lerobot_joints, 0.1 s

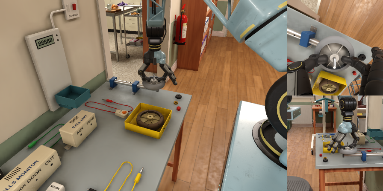R joints 24 49 -24 97 29 41 89, 589 -460 85, 0 1 -100, -89 -46 0, 35, tips 0 -31 157, 30 113 166, 0 27 160, -30 111 167. Torso joints 512. Camera 194 363 563, 42 -74 -53, -88 -48 -2
{"j1.pos": 23.8, "j2.pos": 49.3, "j3.pos": -24.3, "j4.pos": 96.7, "j5.pos": 28.8, "j6.pos": 40.7, "j7.pos": 89.4, "grip.pos": 23, "thumb_x.pos": 0.0, "thumb_y.pos": -31.4, "thumb_z.pos": 157.0, "index_x.pos": 30.3, "index_y.pos": 112.8, "index_z.pos": 166.1, "middle_x.pos": 0.0, "middle_y.pos": 27.3, "middle_z.pos": 159.6, "ring_x.pos": -30.3, "ring_y.pos": 111.1, "ring_z.pos": 167.3, "t1.pos": 512.3}

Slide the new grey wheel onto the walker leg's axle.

{"j1.pos": 23.7, "j2.pos": 49.3, "j3.pos": -24.3, "j4.pos": 96.6, "j5.pos": 28.7, "j6.pos": 40.8, "j7.pos": 89.5, "grip.pos": 26, "thumb_x.pos": 0.0, "thumb_y.pos": -33.6, "thumb_z.pos": 157.6, "index_x.pos": 30.3, "index_y.pos": 123.8, "index_z.pos": 158.1, "middle_x.pos": 0.0, "middle_y.pos": 28.7, "middle_z.pos": 159.6, "ring_x.pos": -30.3, "ring_y.pos": 123.1, "ring_z.pos": 158.3, "t1.pos": 512.2}
